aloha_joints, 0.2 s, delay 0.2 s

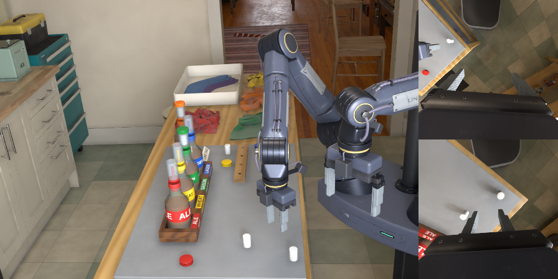R joints -3 29 13 114 -35 49 46, 404 -143 986, 0 0 -100, 10 100 0, 45. L joints -23 18 3 88 -19 83 30, 429 120 1189, 0 0 -100, 0 100 0, 110. Torso joints 585. Base. Camera 1246 708 1829, -54 -72 -43, -77 63 -9
[-0.397, 0.319, 0.050, 1.539, -0.334, 1.447, 0.515, 1.00, -0.051, 0.507, 0.221, 1.988, -0.612, 0.849, 0.801, 0.41, 0.585, 0.000, 0.000, 0.000]

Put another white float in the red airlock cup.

[-0.398, 0.319, 0.051, 1.541, -0.333, 1.447, 0.516, 1.00, -0.157, 0.648, 0.182, 2.043, -0.717, 0.706, 0.933, 0.41, 0.585, 0.000, 0.000, 0.001]
